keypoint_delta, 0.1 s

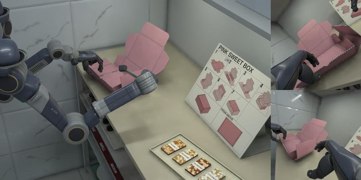R 9 853 1370, -31 84 45, 45 -29 85, 73, tips 15 3 124, 23 91 125, 6 91 125, -10 40 66, -21 39 59. L -189 904 1587, 29 94 18, -80 34 -50, 26, tips 15 -25 124, 24 -66 126, 7 -67 126, -10 -40 66, -21 -39 60. Base. Camera 984, 0 54 84, 100 0 0

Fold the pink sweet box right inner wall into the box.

R500500500502499503498502496t500500500i500500500m500500500r500500500l500500500 L504525502507496504494501496t500496500i500506500m500506500r500500500l500500499 B500500500
